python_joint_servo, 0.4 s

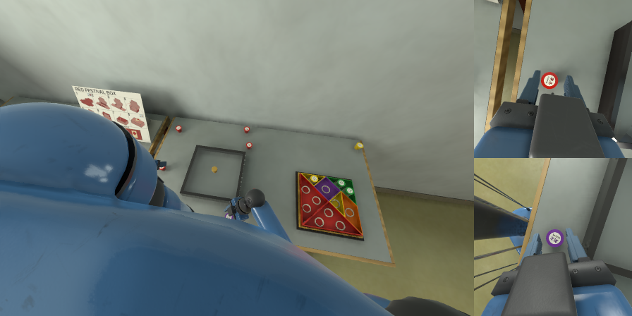R joints -53 -8 107 29 -92 -74, 192 115 63, -32 38 -87, 76 65 0, 50. L joints 75 0 101 26 -85 -58, 282 587 72, 48 13 -87, 27 -96 0, 50. Torso joints 722. Base. Camera 91 26 850, 45 20 -87, 41 -91 0
right.servo_j([-0.932, -0.135, 1.871, 0.506, -1.603, -1.300])
right.gripper.move(0.050)
left.servo_j([1.301, -0.001, 1.758, 0.446, -1.481, -1.005])
left.gripper.move(0.050)
torso.move(0.722)
base.move(0.000, 0.000, 0.000)

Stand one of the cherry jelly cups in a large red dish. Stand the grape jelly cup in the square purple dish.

right.servo_j([-0.930, -0.136, 1.872, 0.507, -1.603, -1.302])
left.servo_j([1.300, -0.001, 1.759, 0.445, -1.480, -1.003])
